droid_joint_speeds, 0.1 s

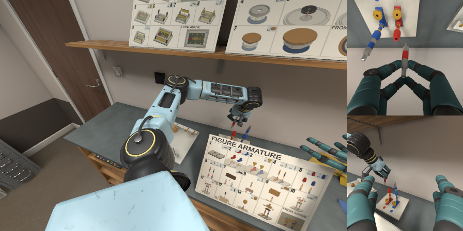R joints 68 -2 -52 42 -56 45 -166, 643 164 337, 21 97 -8, 98 -21 0, 112, tips 19 -66 131, 19 66 131, -19 66 131, -19 -66 131. L joints 104 65 -109 91 64 -76 -11, 573 465 232, 33 40 -85, -76 65 0, 6, tips 19 10 130, 19 -12 131, -19 -5 130, -19 5 130. Torso joints 800. Base. Head 72 38. Camera 81 84 653, 23 75 -62, 95 -30 0

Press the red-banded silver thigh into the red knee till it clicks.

[0.00, 0.00, 0.00, 0.00, 0.00, 0.00, 0.00, 0.00, 0.000, 0.000, 0.000, 0.000, 0.000, 0.000, 0.000, 0.000, 0.000, 0.000, 0.000, 0.000, -0.05, -0.10, 0.01, -0.08, 0.01, 0.06, -0.03, 1.00, 0.000, 0.000, 0.000, 0.000, 0.000, 0.000, 0.000, 0.000, 0.000, 0.000, 0.000, 0.000, 0.001, 0.000, 0.000, 0.00, 0.00, 0.00]
